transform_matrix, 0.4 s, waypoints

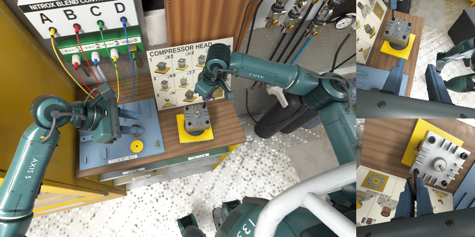R 517 -30 205, 2 0 -100, -50 86 -1, 5. L 419 220 327, -1 -71 -71, -100 2 -1, 34. Base. Camera 190 168 807, 41 -11 -91, -26 -97 0
right matrix: -0.864 -0.502 0.016 0.517 -0.503 0.865 -0.001 -0.030 -0.013 -0.009 -1.000 0.205; gripper: 0.005
left matrix: -0.019 -1.000 -0.008 0.419 -0.706 0.019 -0.708 0.220 0.708 -0.008 -0.706 0.327; gripper: 0.034
base: 0.000 0.000 0.000

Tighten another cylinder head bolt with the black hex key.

right matrix: -0.855 -0.518 0.017 0.517 -0.519 0.855 -0.001 -0.029 -0.014 -0.010 -1.000 0.204; gripper: 0.000
left matrix: -0.019 -1.000 -0.007 0.419 -0.706 0.019 -0.708 0.220 0.708 -0.008 -0.706 0.327
